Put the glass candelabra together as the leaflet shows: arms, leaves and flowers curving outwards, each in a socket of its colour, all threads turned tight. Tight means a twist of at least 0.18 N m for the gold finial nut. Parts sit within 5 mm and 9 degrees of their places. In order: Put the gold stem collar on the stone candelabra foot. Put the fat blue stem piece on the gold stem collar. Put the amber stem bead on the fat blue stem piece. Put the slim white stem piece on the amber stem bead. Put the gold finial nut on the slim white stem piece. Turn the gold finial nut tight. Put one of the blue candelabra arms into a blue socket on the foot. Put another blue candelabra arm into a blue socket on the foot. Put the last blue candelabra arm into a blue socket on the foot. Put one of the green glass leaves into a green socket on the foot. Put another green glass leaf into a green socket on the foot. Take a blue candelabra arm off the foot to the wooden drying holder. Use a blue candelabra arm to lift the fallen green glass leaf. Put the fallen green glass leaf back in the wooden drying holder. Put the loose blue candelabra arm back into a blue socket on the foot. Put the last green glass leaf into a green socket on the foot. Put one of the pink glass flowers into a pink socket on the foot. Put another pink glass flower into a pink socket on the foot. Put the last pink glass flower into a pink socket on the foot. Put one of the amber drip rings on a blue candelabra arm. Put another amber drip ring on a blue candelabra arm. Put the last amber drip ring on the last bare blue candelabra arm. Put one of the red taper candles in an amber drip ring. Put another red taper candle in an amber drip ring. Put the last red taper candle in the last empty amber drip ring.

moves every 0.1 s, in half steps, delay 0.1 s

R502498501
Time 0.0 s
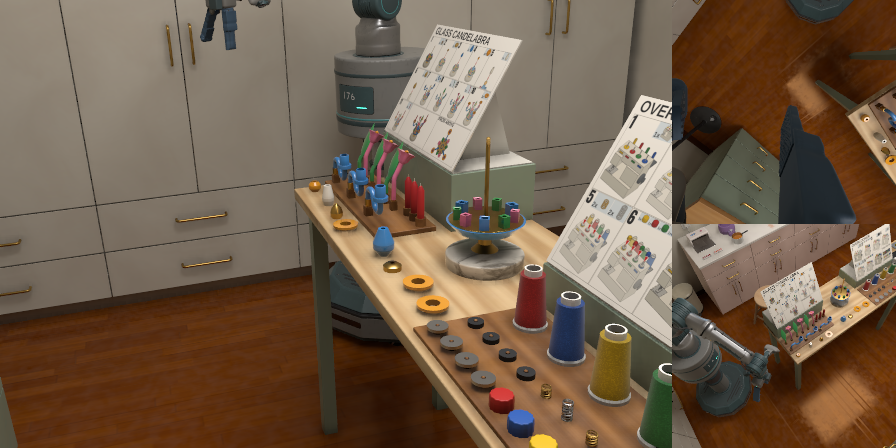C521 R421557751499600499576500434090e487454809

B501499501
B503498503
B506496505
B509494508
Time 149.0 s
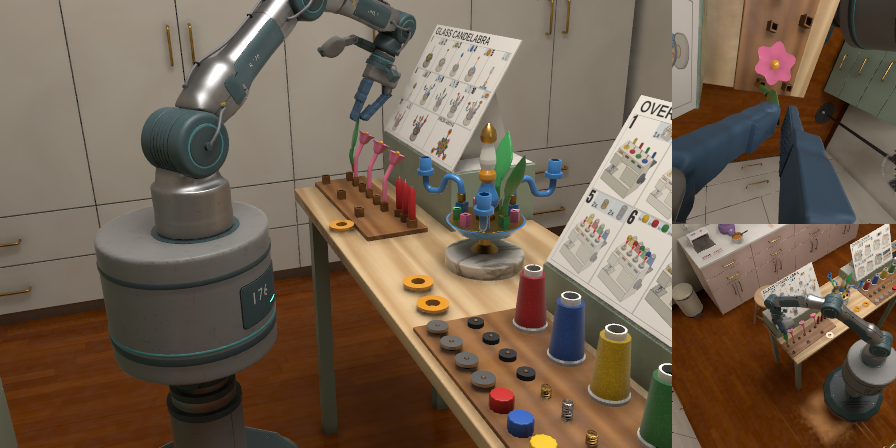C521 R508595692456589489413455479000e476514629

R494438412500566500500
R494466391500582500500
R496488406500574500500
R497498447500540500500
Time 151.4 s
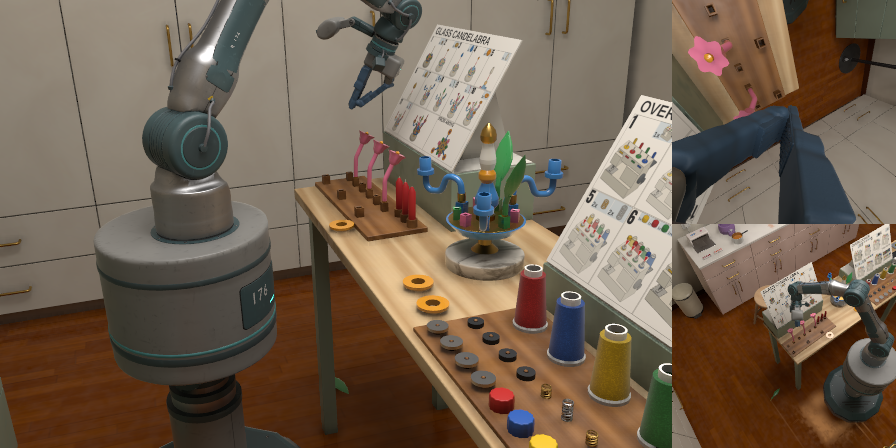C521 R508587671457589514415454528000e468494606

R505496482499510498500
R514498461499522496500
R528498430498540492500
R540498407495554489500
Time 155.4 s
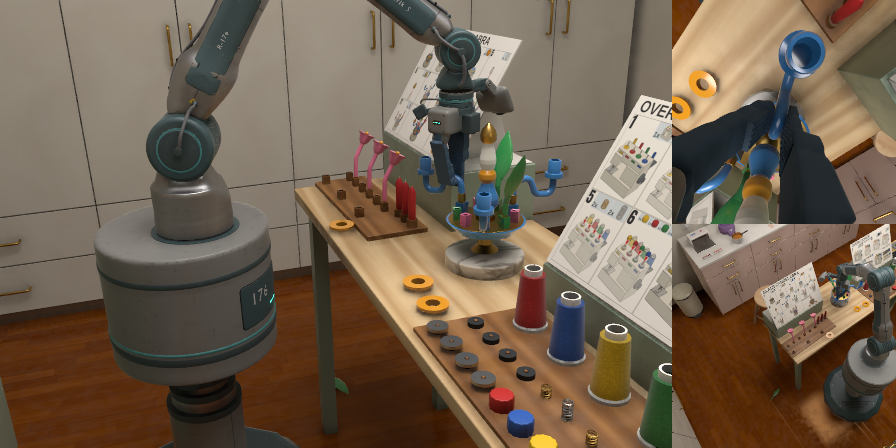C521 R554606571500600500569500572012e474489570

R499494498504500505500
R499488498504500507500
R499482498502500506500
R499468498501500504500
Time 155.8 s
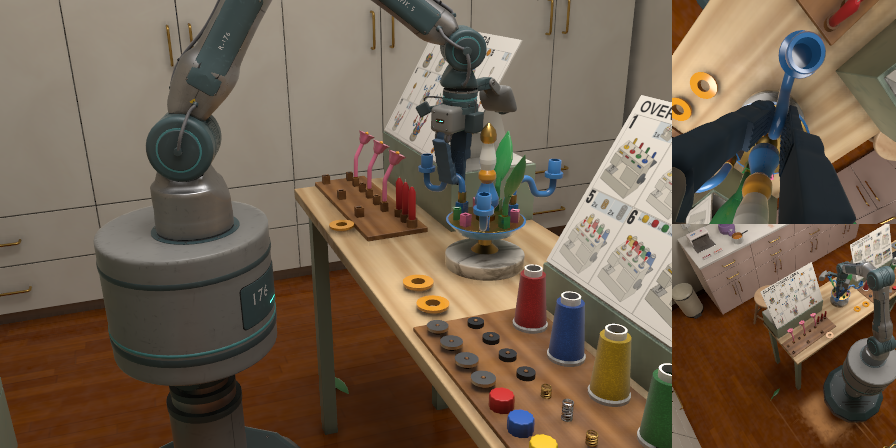C521 R554605571497600502569501572012e475490569

R498452499
R490446501504498499500
R475454507509492493500
R455470525512478492500
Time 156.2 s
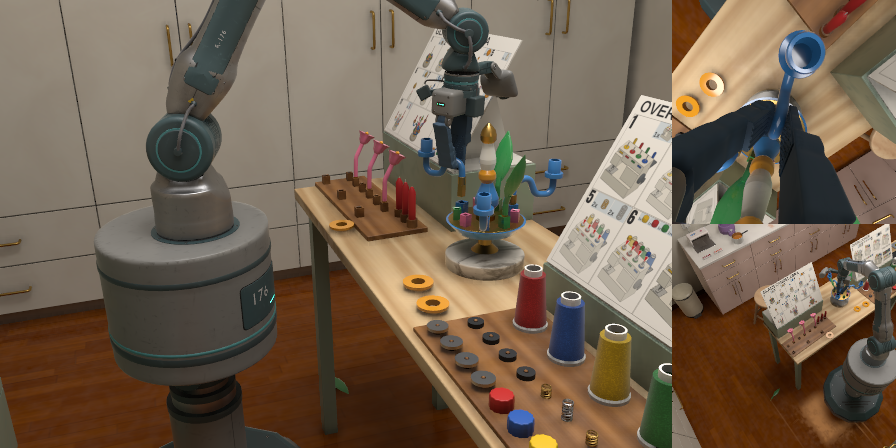C521 R552596571497600504568499574012e469487569

R432488555514458492500
R418502584511442495500
R417510601506432498500
R421512608501428502500
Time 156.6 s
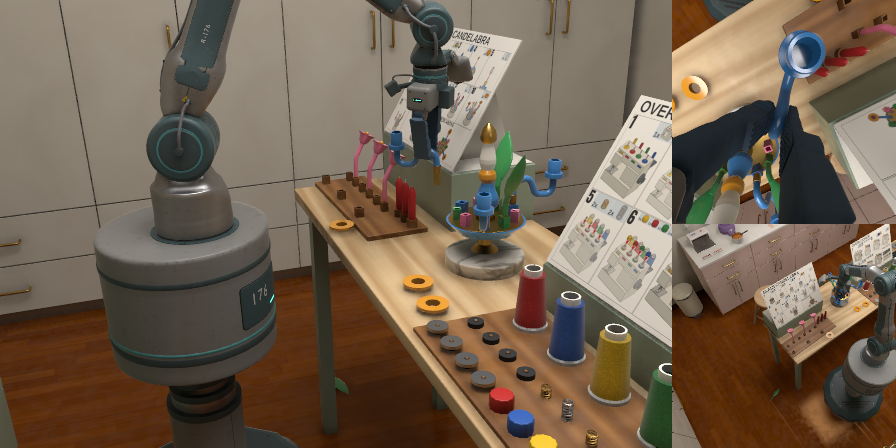C521 R540595583500599510542491590012e460483570

R423514609499426504500
R424514611499426502500
R426512611498426501500
R428514612498426501500
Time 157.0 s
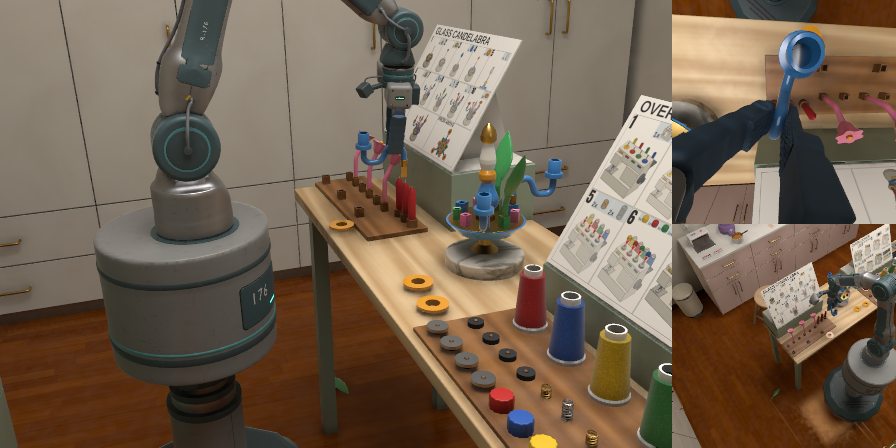C521 R523599609494600505486494599012e453481579

R430514612498426501500
R431516614498426499500
R431514614498426499500
R433514615498424499500
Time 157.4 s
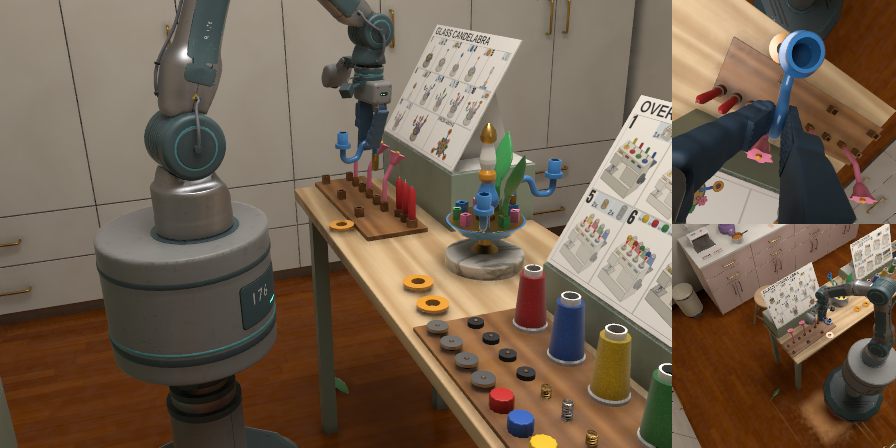C521 R509602632494600499438497579012e450482588

R438514616499424498500
R438518618501426498500
R438522618501426498500
R440528617501426498500
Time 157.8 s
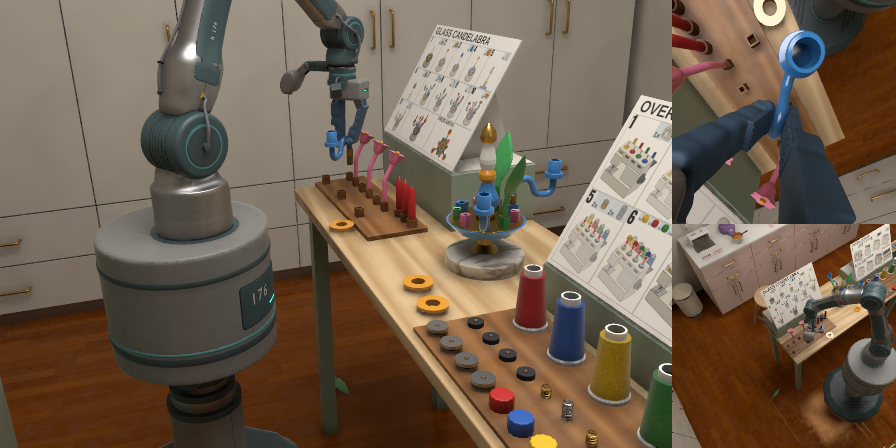C521 R497606655498600496407500537012e450485600

R444534618502424499500
R451540612502428499500
R460544599502436499500
R470540575501450498500
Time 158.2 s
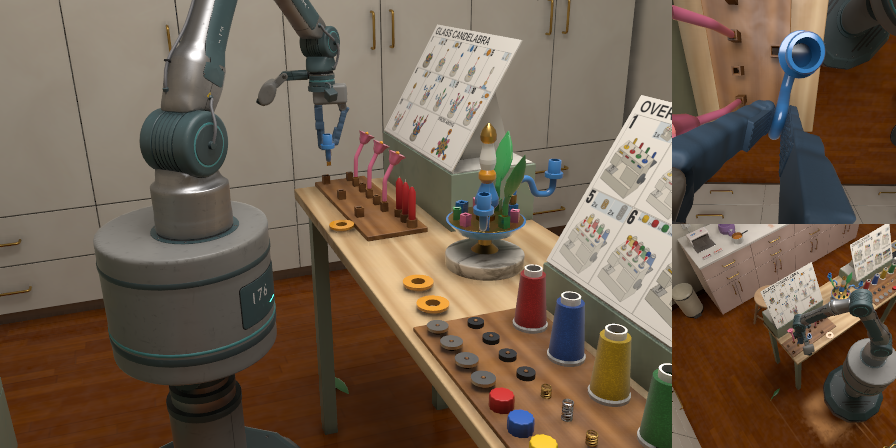C521 R488613675501600495400501493012e450489611

R479532552501466498500
R488520531502480499500
hold
hold
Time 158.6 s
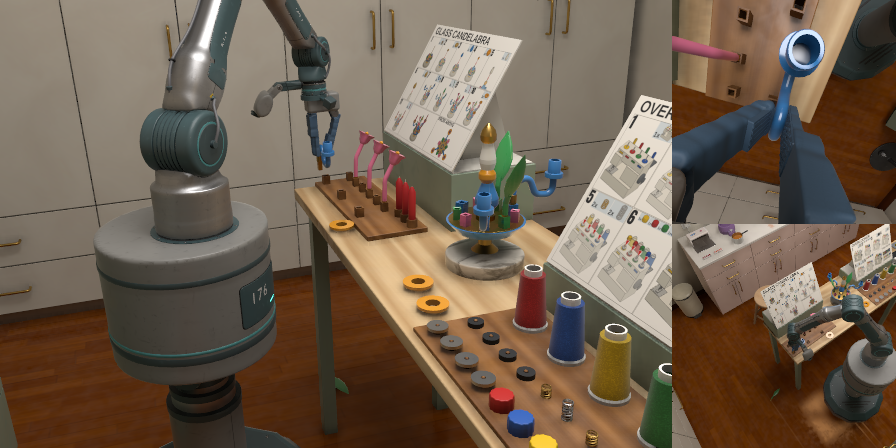C521 R484619685503600496404501471012e450495621

hold
hold
R510498491496500499500
R520500484491500498500
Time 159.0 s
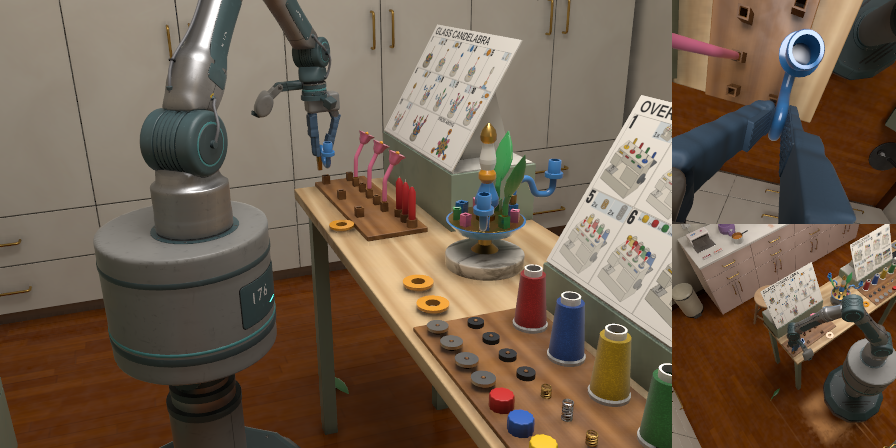C521 R485619685503600496404501471012e450495621

R520506484
R511510488495502497500
R504510493
R499510498498500499500
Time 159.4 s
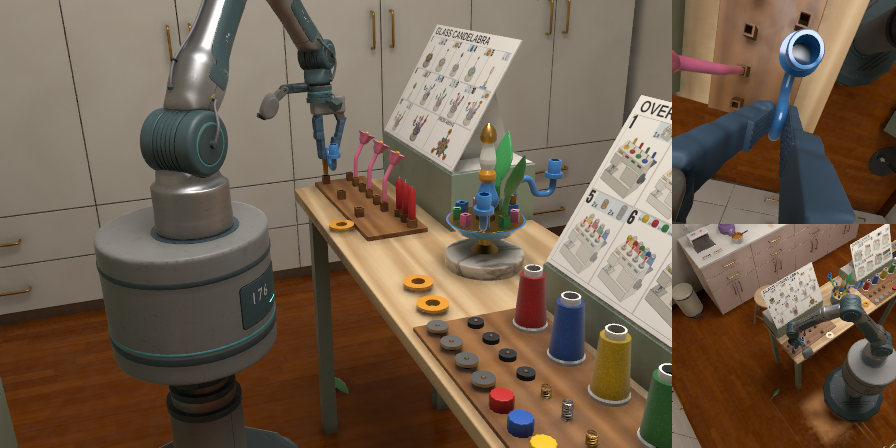C521 R488621682504600492404501472012e452496622

R498516499
R498522499
R498528499
R498536501
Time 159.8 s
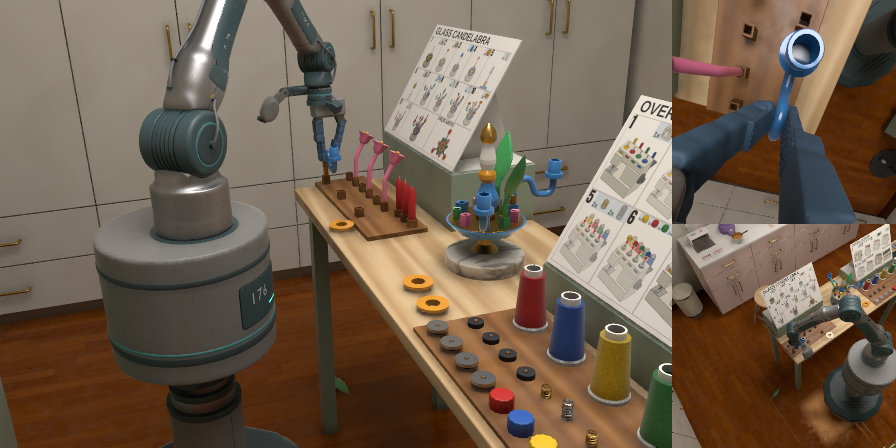C521 R488622682504600492404502471012e452497623

R498536501
hold
hold
hold
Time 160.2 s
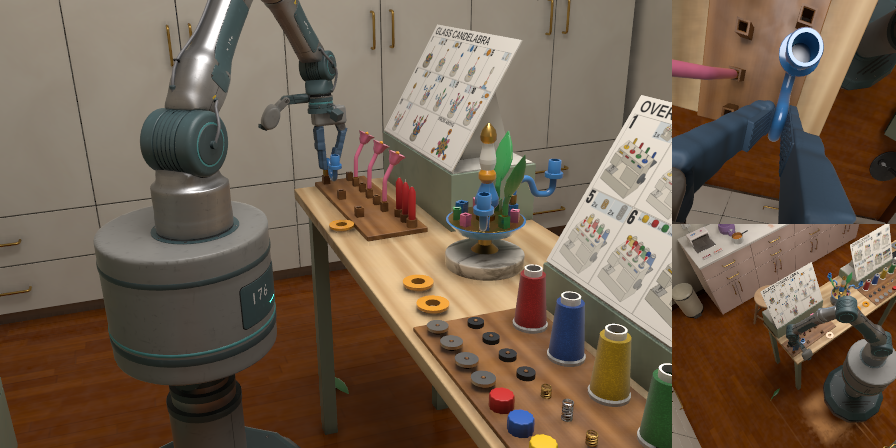C521 R488627682504599490404501471012e453499626

hold
R496496501502500501510
hold
hold
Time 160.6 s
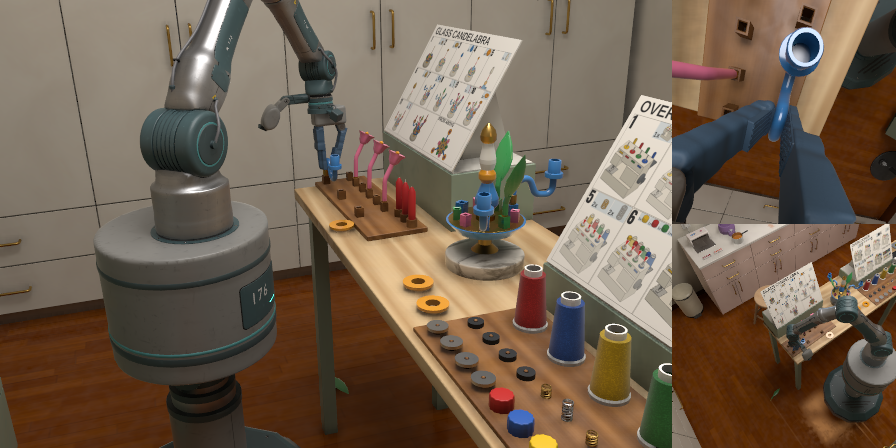C521 R488627682503600491404501471021e453499626

hold
R498492499
R495482497
R493460498
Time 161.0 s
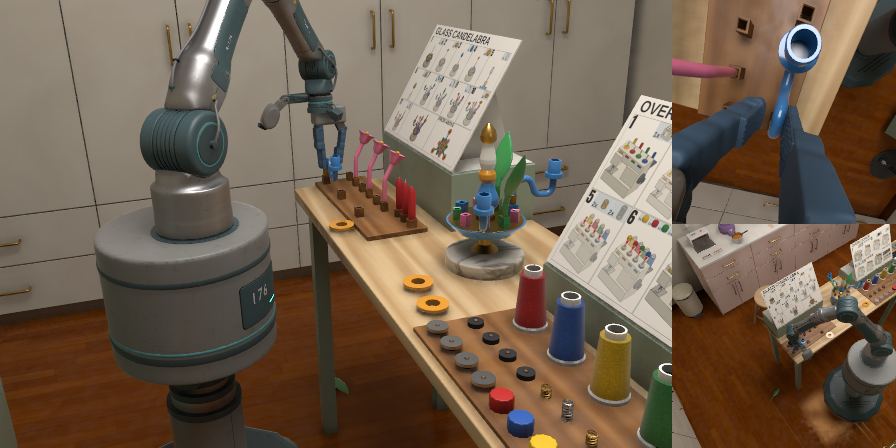C521 R488626682503600491404501471022e453498625

R494432500
R496412501
R498406499
R498420499
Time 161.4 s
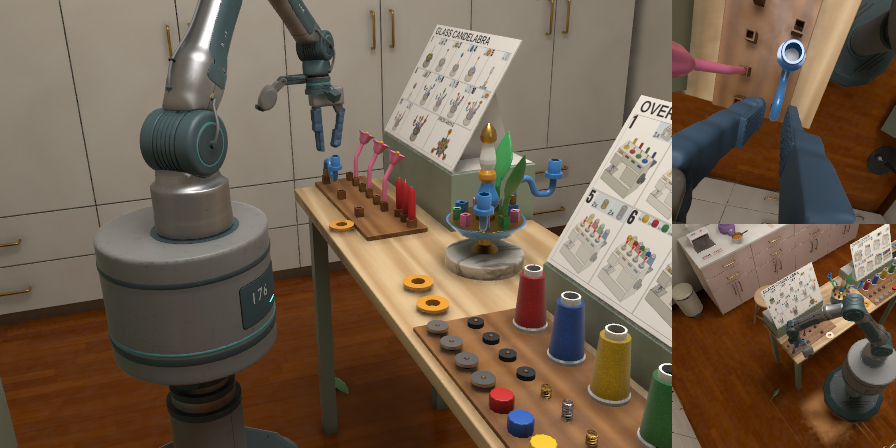C521 R487611682503600491404501471022e449493618

R500440500
R499464498
hold
R498494499
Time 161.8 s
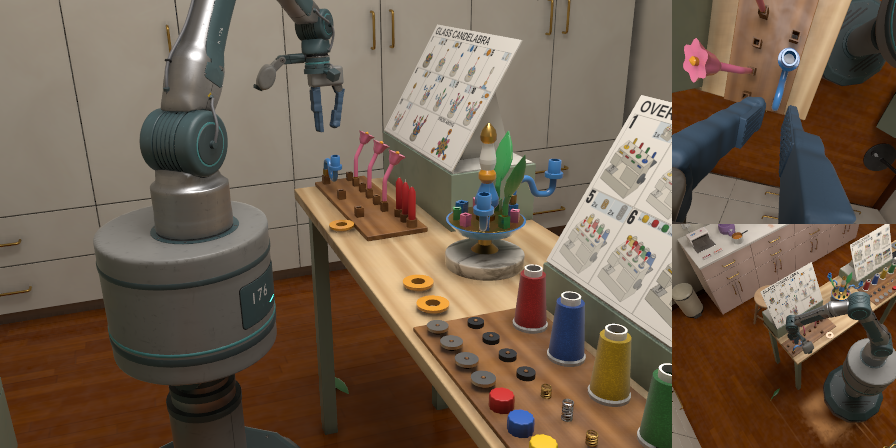C521 R487602682503600491404501471022e448490615

hold
hold
hold
B498502499
B495505497
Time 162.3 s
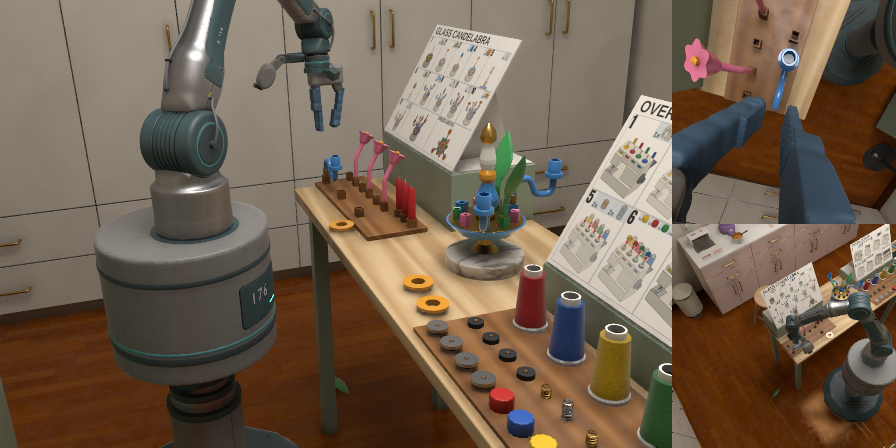C521 R487602682503600491404500471022e447490615

B490510495
B486514492
B482519490
B479523488
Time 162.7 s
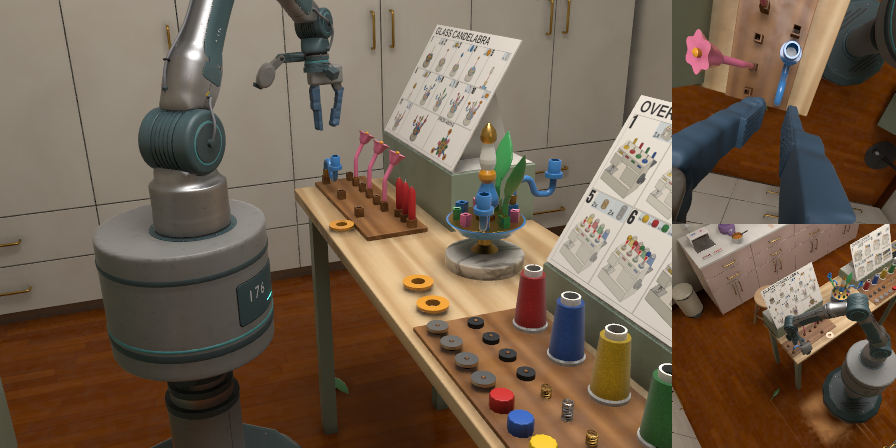C521 R487602686503600491404500473022e445490621

B475527486
B471530484
B467534482
B464537480
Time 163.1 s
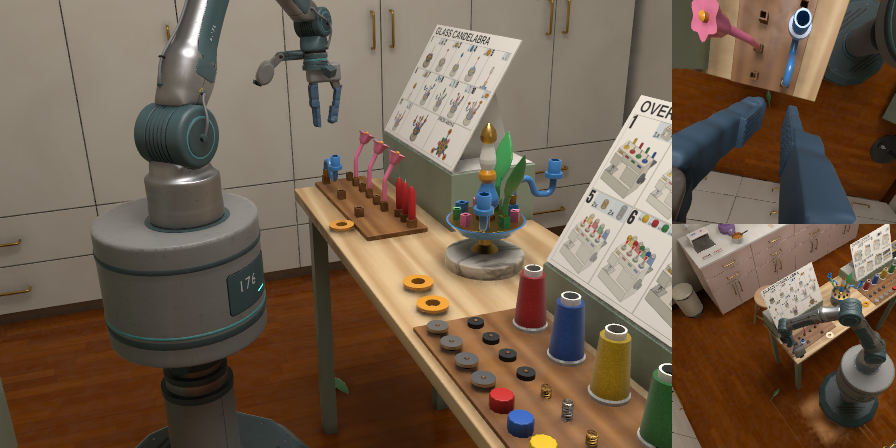C521 R485602697503600491403500477022e441490635

B461541478
B459544477
B456547476
B454549474
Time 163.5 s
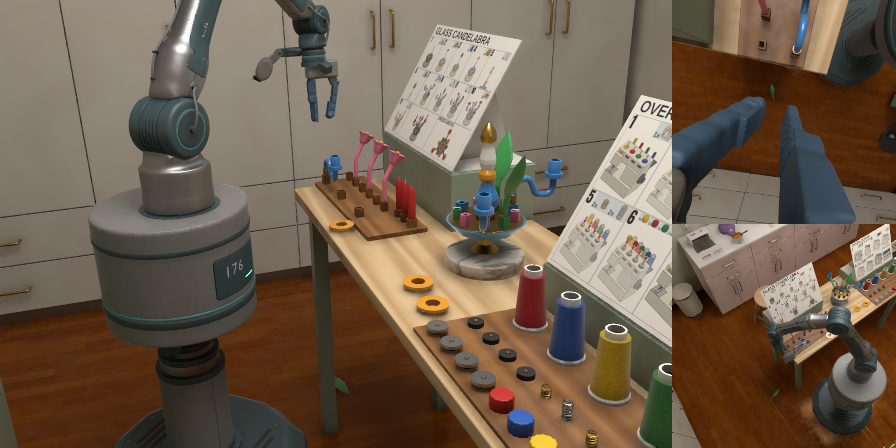C521 R484602714502600491401500483022e435490655

B452551473
B450554472
B449556471
B447557470
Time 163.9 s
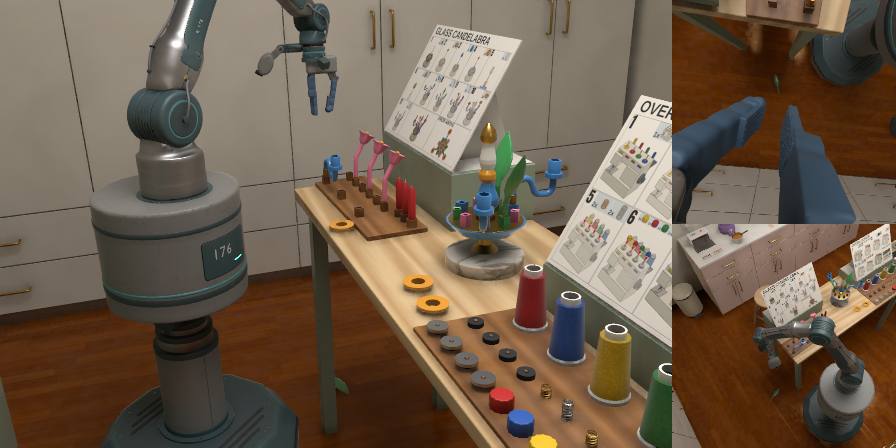C521 R483602735501600491400500491022e431490680

B447557470
B446558469
B446559469
B445559469
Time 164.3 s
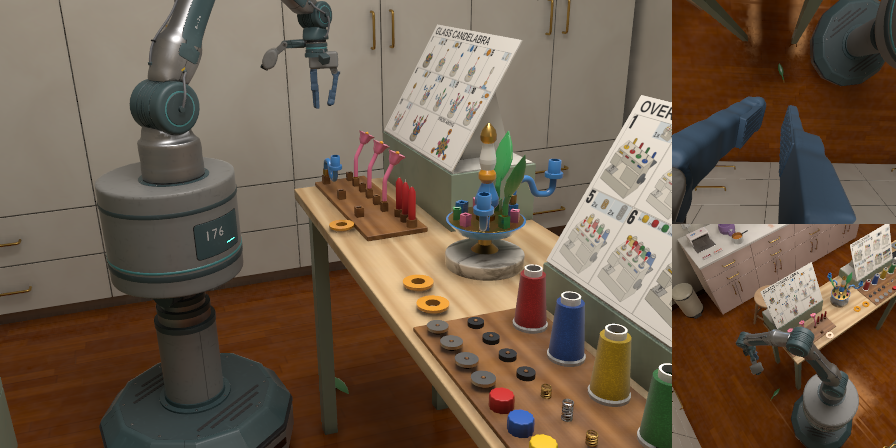C521 R484602755501600491400501498022e428490701

B446558470
B446557470
B447556470
B448555471
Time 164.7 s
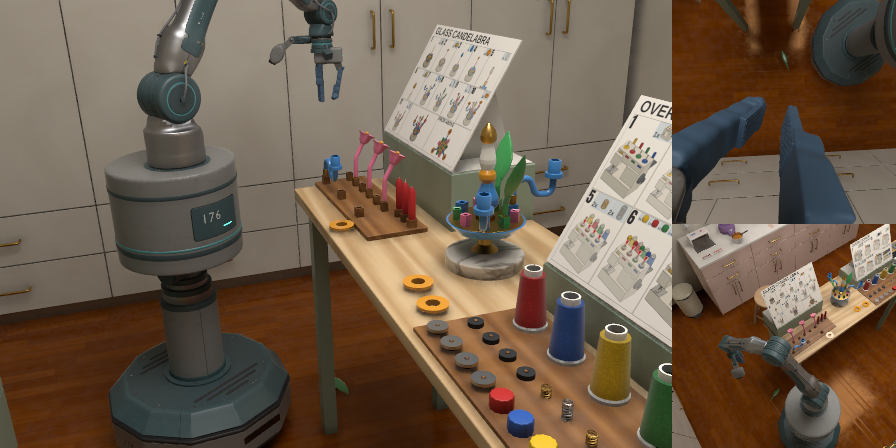C521 R488602779500600491400500507022e427490730

B450554472
B452552473
B454550474
B456547475
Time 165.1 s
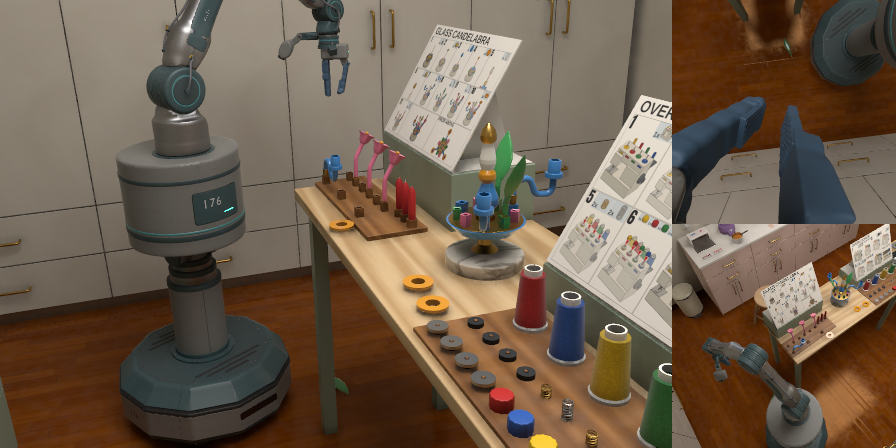C521 R493602803499600491401501516022e428490762

B459544476
B462541478
B464538480
B467534482
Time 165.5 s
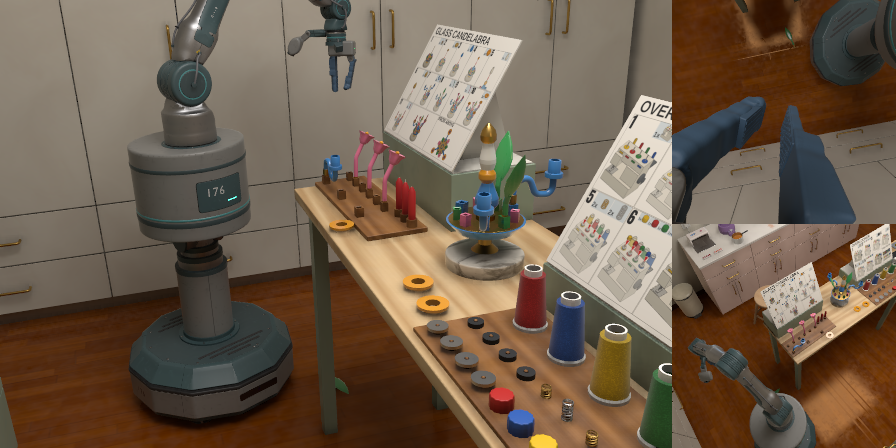C521 R498602817498600491402501521022e430490778

B471531484
B475527486
B478523488
B482518490
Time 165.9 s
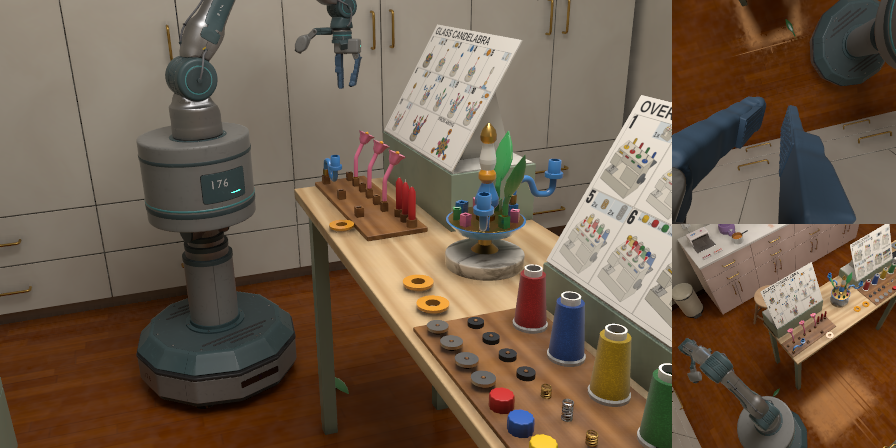C521 R503602830498600491403501526022e433490793

B486514492
B490510494
B494506497
hold
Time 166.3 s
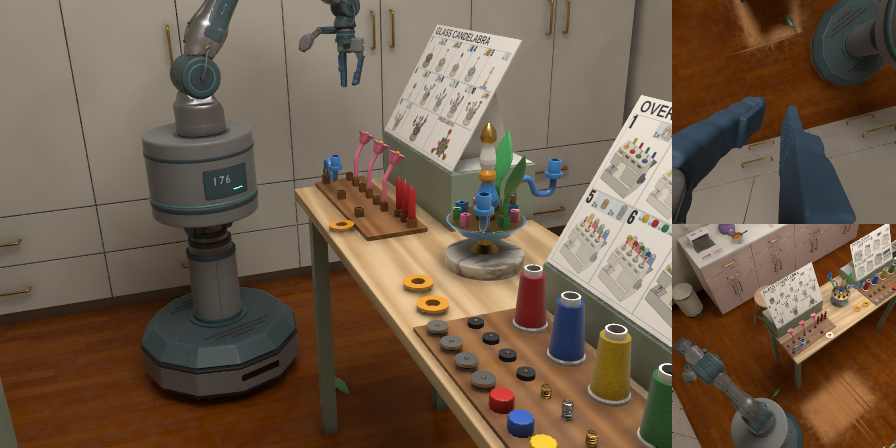C521 R505602836498600491404501528022e435490801

hold
hold
hold
hold
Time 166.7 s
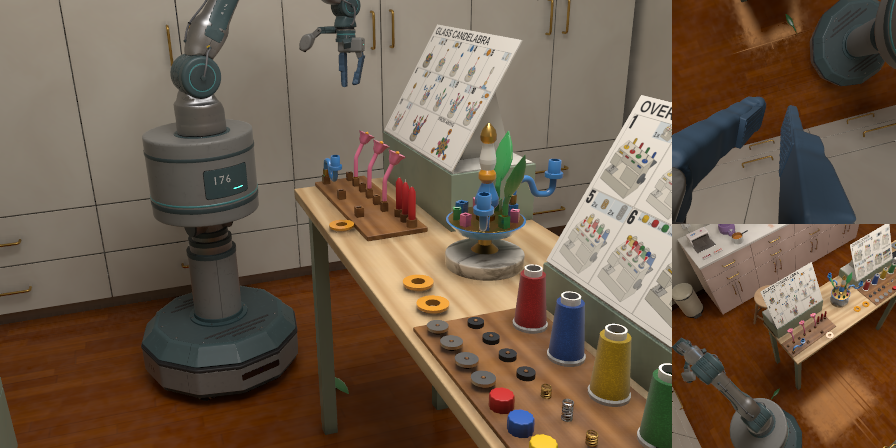C521 R505602836498600491404501528022e435490801

R498500501
R498512499e502516501
R498528499e502534501
R498544499e502548501
R498552501e505550503
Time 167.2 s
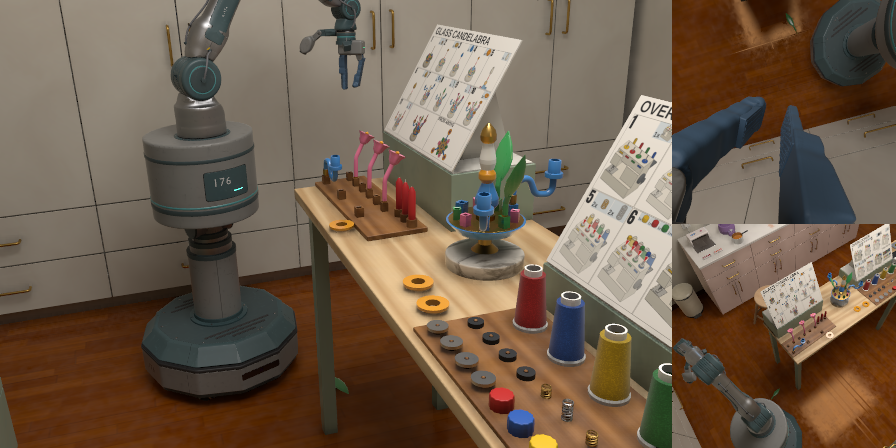C521 R505605836498600491404500528022e435493801

R498552501e506548505
R496544501e503546503
R498536501e500544500
R498528501e498542499
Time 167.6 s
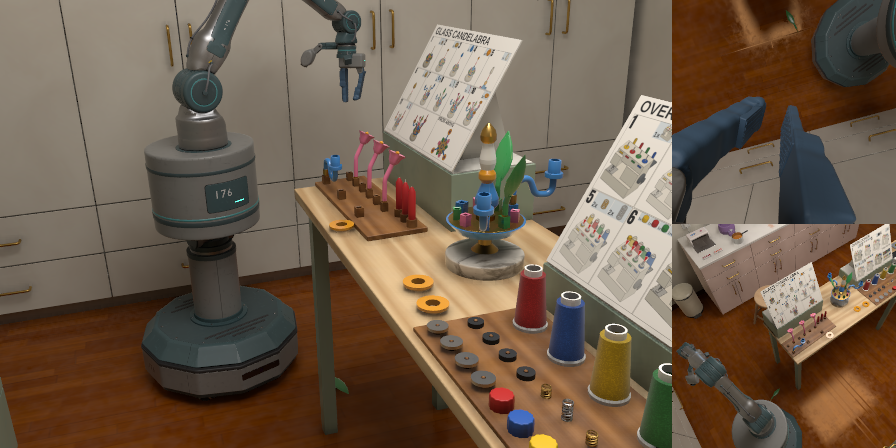C521 R505617836498600491404500528022e435505802

Re498526499
hold
R498496499
hold
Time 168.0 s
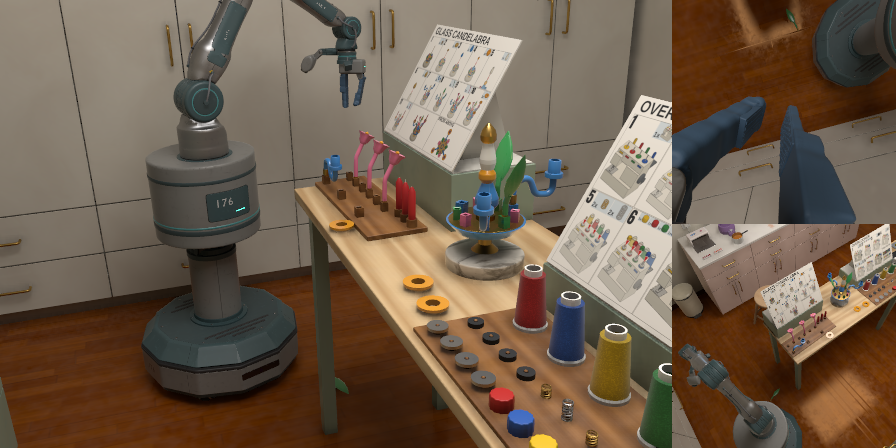C521 R505619836498600491404501528022e435508801

hold
hold
R494502481494498502508
R490508457488496503500
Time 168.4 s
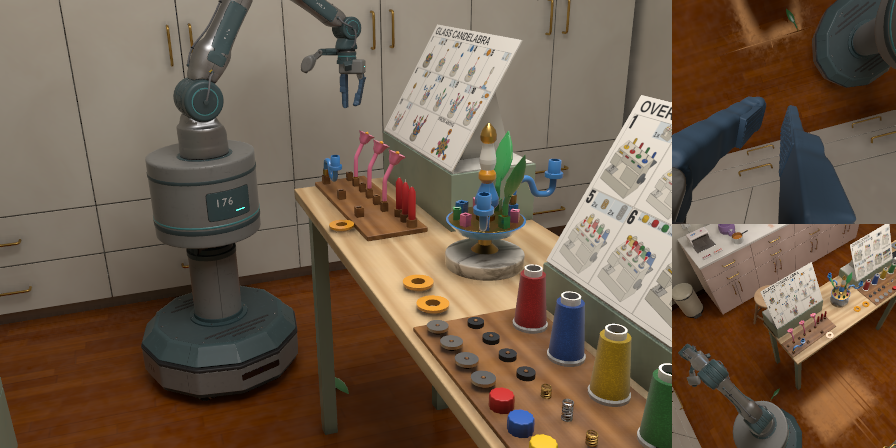C521 R505620836498600491404501528022e435508801

R484516423479494506500
R481520399471490506500
R479522383467488507500
R480522379465488508500
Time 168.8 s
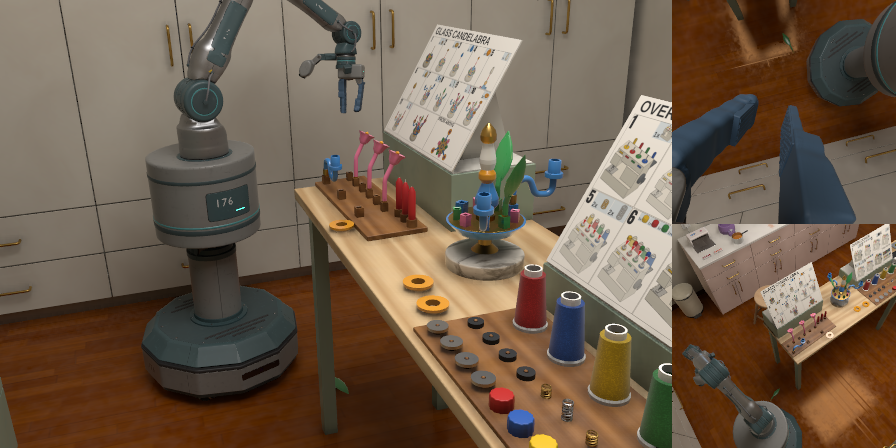C521 R502624819495597475403501523030e436508799

R479522377464490506500
R480522379462490507500
R478520379462488505500
R480522379462488505500
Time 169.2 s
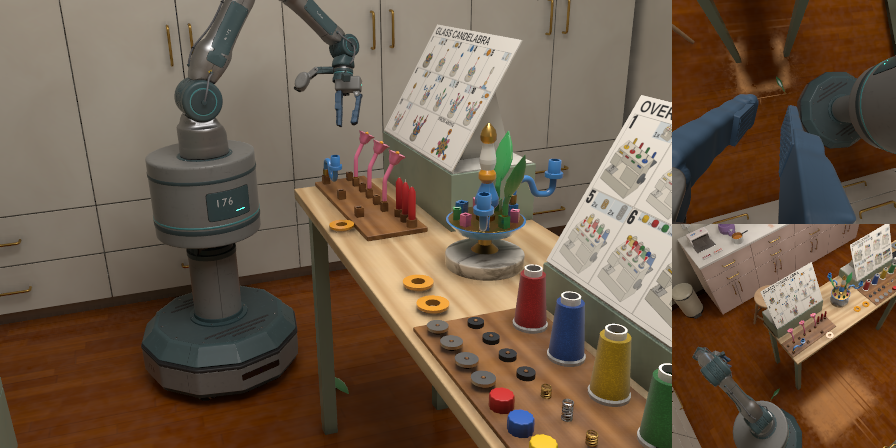C521 R498629795493588452401500515030e439509797

R480522379464488504500
R480520379464488504500
R480516381461488503500
R480514381461488501500
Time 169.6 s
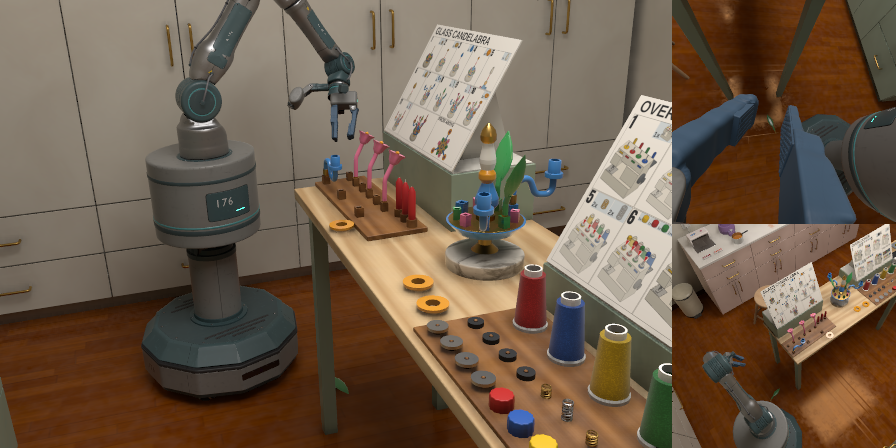C521 R495633773495575434400500508030e442511795

R480510381461488501500
R480502381460486499500
R482496387460486499500
R484492394460486499500
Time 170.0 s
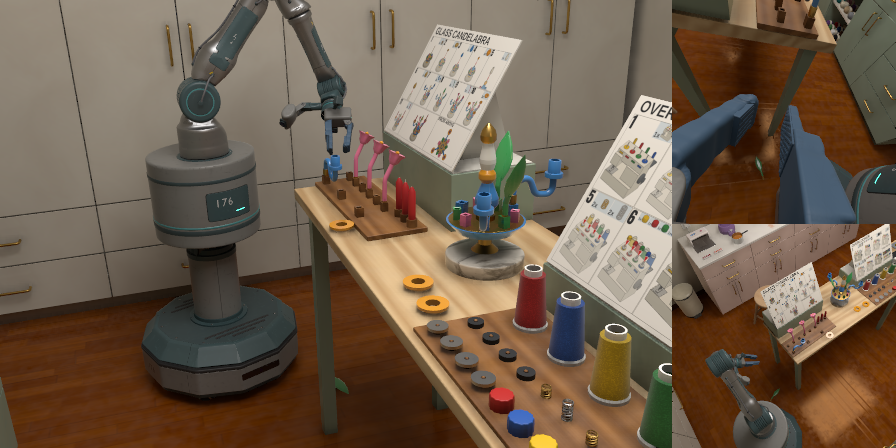C521 R491636746502553415400500498030e452517791

R485486398462486496500
R484480401461484495500
R484474402461484495500
R485472404459484495500
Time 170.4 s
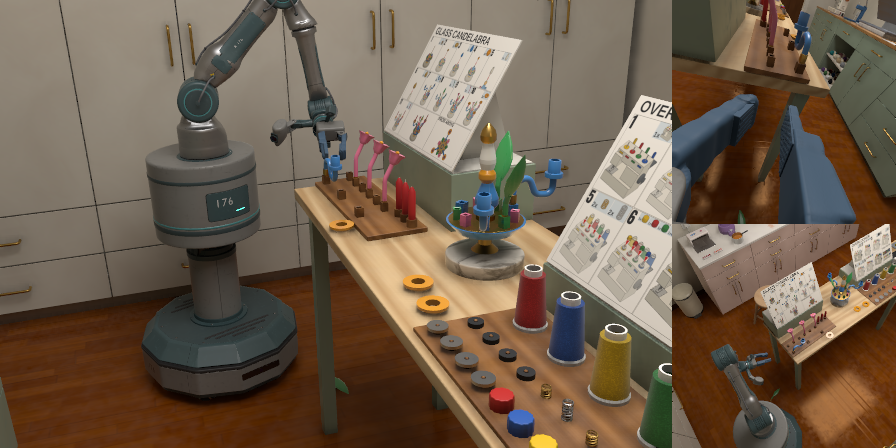C521 R489634728510532406401500490030e459521786

R485468404460486493500
R486466406460484491500
R486466408460484491500
R486468415464486492500
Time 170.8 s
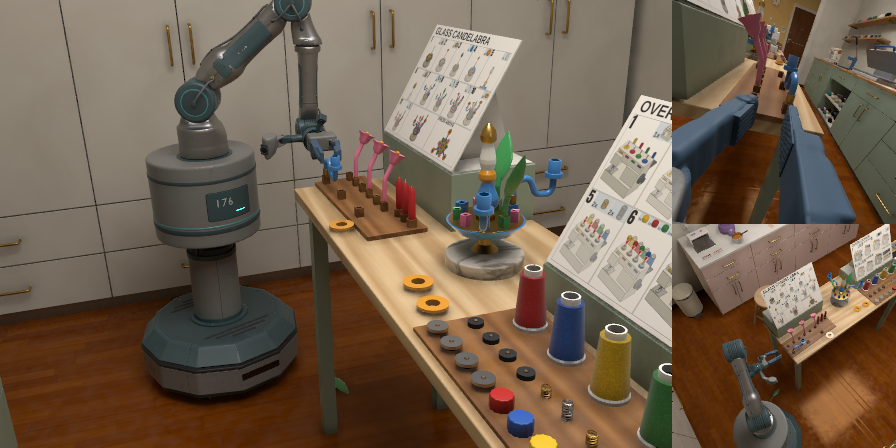C521 R486627706522502403403500478030e470533767

R487474433471490492500
R489480455479492493500
R494490479488496495500
hold
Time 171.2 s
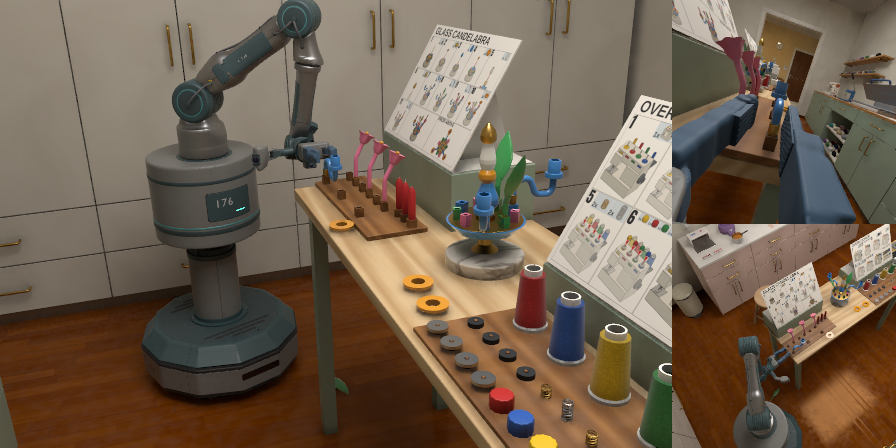C521 R484623693529483406404500471030e472540753

hold
R501500487498500501494
R504502472
R507502465499500502500
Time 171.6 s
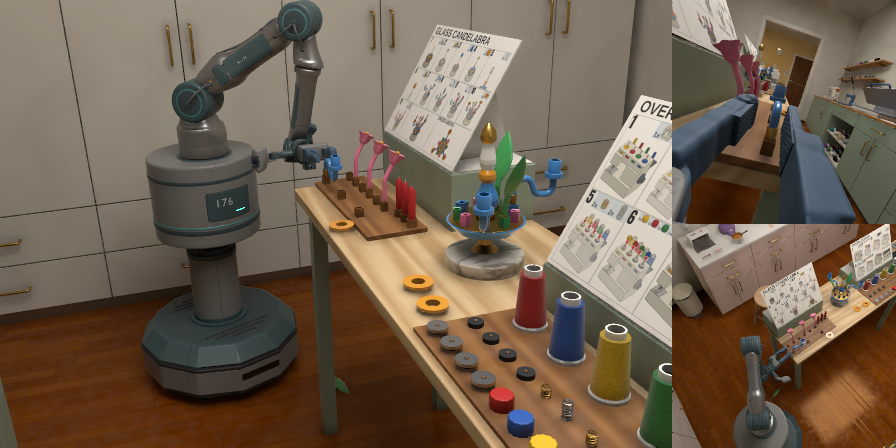C521 R484623692529482406404500471030e472541750

R505500467499500502500
R504500472498500501500
R505500474
R504498478
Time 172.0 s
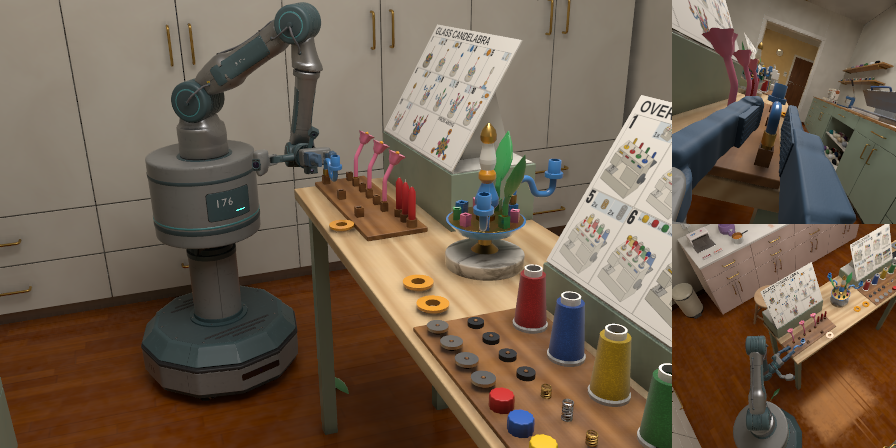C521 R485624685529481406404498471024e471542745

R503496482
R501496489
hold
hold
